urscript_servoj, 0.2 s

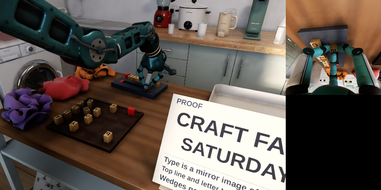R joints 4 49 47 -11 -59 -133, 706 -21 42, 13 28 -95, -75 66 9, 19, tips 0 -20 153, 17 10 152, -12 7 149. Torso joints 689. Base. Camera 1 -355 406, 79 39 -47, 45 -89 2
servoj([0.0704, 0.8541, 0.8193, -0.1983, -1.0374, -2.3289])
rq_move(223)
set_thumb([0.000, -0.020, 0.153])
set_index([0.017, 0.010, 0.152])
set_middle([-0.012, 0.007, 0.149])
set_torso([0.689])
set_base([0.000, 0.000, 0.0000])

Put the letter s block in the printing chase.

servoj([0.0748, 0.9177, 0.6920, -0.2023, -1.0211, -2.3196])
rq_move(248)
set_thumb([0.000, -0.014, 0.150])
set_index([0.011, 0.006, 0.149])
set_middle([-0.012, 0.006, 0.149])
set_base([0.000, 0.000, 0.0001])
